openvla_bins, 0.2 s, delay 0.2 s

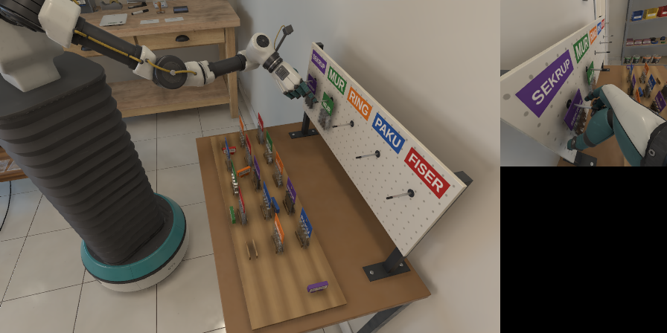R 200 -258 933, 70 37 61, 24 69 -69, 61, tips 15 -4 125, 15 99 125, 6 44 69, -10 40 61, -22 40 55. Base. Camera 716, -1 -70 -71

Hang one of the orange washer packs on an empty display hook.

97 133 125 128 128 128 159 128 128 128 128 128 128 128 128 128 128 128 129 128 128 129 128 128 128
